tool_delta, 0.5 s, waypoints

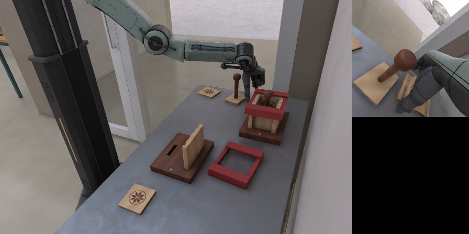R 309 587 1071, 11 99 -5, 53 -2 85, 75, tips 20 -8 148, 20 120 150, 7 52 90, -14 48 80. Base. Camera 635, -5 54 84, 100 9 0

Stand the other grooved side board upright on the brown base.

R499504505500498499501t500500500i500500500m501499500r500500500 B500500500
